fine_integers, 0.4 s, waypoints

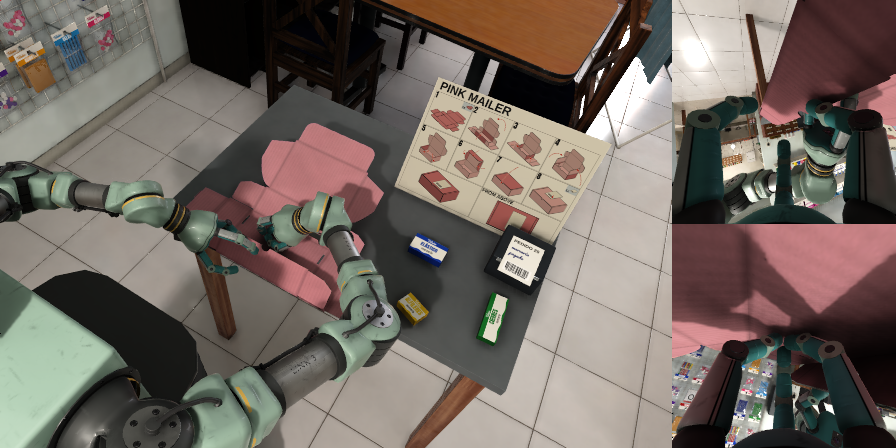R 560 11 819, 0 64 -77, -99 11 9, 4, tips 0 -11 147, 7 5 145, -10 6 147. L 461 9 861, 36 -68 -64, 79 59 -19, 63, tips 0 36 146, 36 -21 146, -36 -21 146. Base. Camera 30 -412 1753, 55 26 -80, 51 -86 7
56017,1100,81876,-17040,19615,7073,442,0,-1071,14691,709,481,14499,-983,567,14669,46129,854,86099,9644,21561,-6836,6332,0,3641,14559,3575,-2101,14647,-3555,-2061,14641,0,0,0

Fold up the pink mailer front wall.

55699,895,80232,-17105,19749,7045,3721,0,-1050,14682,5615,1397,15205,-902,578,14633,46629,1050,85230,10001,21338,-6699,6979,0,4654,14697,3572,-2089,14654,-3576,-2082,14643,1,7,-1
